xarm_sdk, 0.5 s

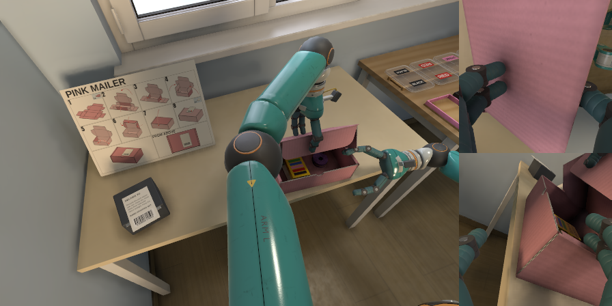R 516 -125 53, 4 99 -11, 79 4 61, 105, tips 0 -62 145, 12 60 147, -12 61 147. L 596 9 149, -18 -2 -98, -98 -7 18, 62, tips 0 40 146, 12 -39 146, -12 -39 146. Base. Camera 190 255 657, 62 -4 -78, -16 -98 -8
right.set_servo_cartesian([515.6, -125.0, 53.1, 100.4, -51.8, 169.8])
right.set_gripper_position(708)
right.move_thumb(0.0, -61.6, 145.2)
right.move_index(11.5, 60.0, 146.6)
right.move_middle(-11.5, 61.1, 146.6)
left.set_servo_cartesian([595.6, 9.0, 149.1, 169.6, -0.5, -85.7])
left.set_gripper_position(419)
left.move_thumb(0.0, 40.1, 145.7)
left.move_index(11.5, -39.1, 146.4)
left.move_middle(-11.5, -39.2, 146.4)
base.move(0.0, 0.0, 0.0)

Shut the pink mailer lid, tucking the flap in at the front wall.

right.set_servo_cartesian([517.2, -161.2, 77.9, 101.4, -52.0, 169.1])
right.set_gripper_position(687)
right.move_thumb(0.0, -61.8, 145.0)
right.move_index(11.5, 61.0, 146.3)
right.move_middle(-11.5, 56.8, 147.7)
left.set_servo_cartesian([595.3, 8.9, 145.2, 172.2, -0.6, -85.6])
left.set_gripper_position(318)
left.move_thumb(0.0, 34.4, 145.6)
left.move_middle(-11.5, -39.3, 146.2)
